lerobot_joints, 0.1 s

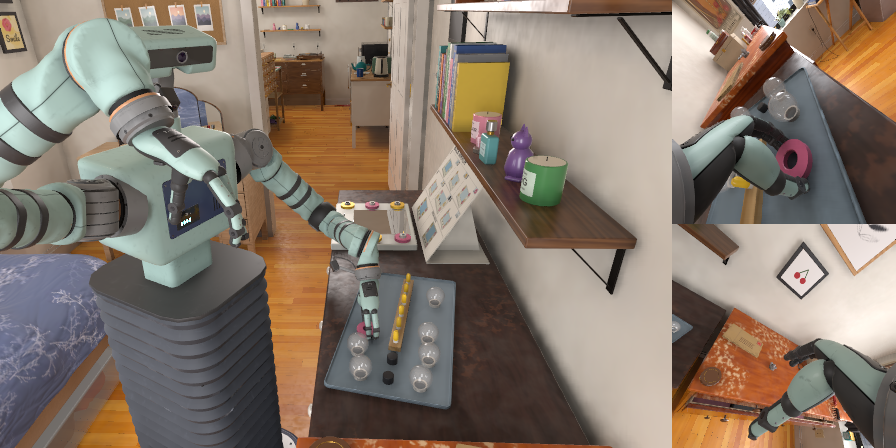R joints 98 89 -49 100 132 -116 75, 453 -331 493, 0 0 -100, 100 0 0, 81, tips 13 -10 103, 18 89 104, 3 90 105. L joints 25 35 -30 106 70 -79 12, 444 131 17, 0 0 -100, -62 79 0, 51, tips 13 -8 105, 18 -72 106, 3 -72 105. Torso joints 300. Base. Camera 810 -661 713, -44 79 -43, 88 48 -2
{"right_j1.pos": 97.6, "right_j2.pos": 89.0, "right_j3.pos": -48.6, "right_j4.pos": 100.1, "right_j5.pos": 131.7, "right_j6.pos": -115.7, "right_j7.pos": 75.2, "right_grip.pos": 100, "right_thumb_x.pos": 12.6, "right_thumb_y.pos": -10.4, "right_thumb_z.pos": 103.3, "right_index_x.pos": 17.8, "right_index_y.pos": 89.0, "right_index_z.pos": 104.3, "right_middle_x.pos": 3.4, "right_middle_y.pos": 89.6, "right_middle_z.pos": 105.3, "left_j1.pos": 24.8, "left_j2.pos": 35.0, "left_j3.pos": -29.8, "left_j4.pos": 106.2, "left_j5.pos": 70.3, "left_j6.pos": -78.9, "left_j7.pos": 12.0, "left_grip.pos": 64, "left_thumb_x.pos": 12.6, "left_thumb_y.pos": -7.7, "left_thumb_z.pos": 104.6, "left_index_x.pos": 17.8, "left_index_y.pos": -71.6, "left_index_z.pos": 105.6, "left_middle_x.pos": 3.5, "left_middle_y.pos": -71.9, "left_middle_z.pos": 105.4, "t1.pos": 299.9, "forward.pos": 0.0, "left.pos": 0.0, "turn_left.pos": 0.0}

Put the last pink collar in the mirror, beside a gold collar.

{"right_j1.pos": 97.6, "right_j2.pos": 89.0, "right_j3.pos": -48.6, "right_j4.pos": 100.1, "right_j5.pos": 131.7, "right_j6.pos": -115.7, "right_j7.pos": 75.2, "right_grip.pos": 100, "right_thumb_x.pos": 12.6, "right_thumb_y.pos": -10.3, "right_thumb_z.pos": 103.3, "right_index_x.pos": 17.8, "right_index_y.pos": 89.0, "right_index_z.pos": 104.3, "right_middle_x.pos": 3.4, "right_middle_y.pos": 89.6, "right_middle_z.pos": 105.3, "left_j1.pos": 24.8, "left_j2.pos": 35.0, "left_j3.pos": -29.8, "left_j4.pos": 106.2, "left_j5.pos": 70.3, "left_j6.pos": -78.9, "left_j7.pos": 12.0, "left_grip.pos": 61, "left_thumb_x.pos": 12.6, "left_thumb_y.pos": -8.1, "left_thumb_z.pos": 104.6, "left_index_x.pos": 17.8, "left_index_y.pos": -71.5, "left_index_z.pos": 105.1, "left_middle_x.pos": 3.4, "left_middle_y.pos": -68.4, "left_middle_z.pos": 105.4, "t1.pos": 299.9, "forward.pos": 0.1, "left.pos": 0.0, "turn_left.pos": 0.0}
